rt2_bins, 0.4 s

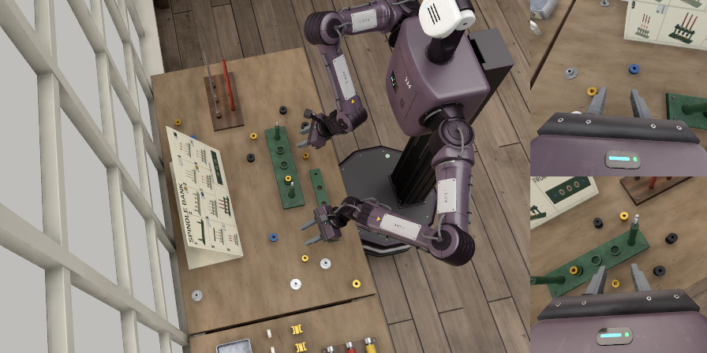R 418 -39 121, 52 -24 -82, -41 -91 0, 44. L 481 299 80, 71 5 -71, 7 -100 1, 44. Base. Camera 684 774 1744, -6 -39 -92, -98 20 -2

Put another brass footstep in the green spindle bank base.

0 120 141 88 118 105 194 153 137 168 110 128 129 116 154 128 128 128
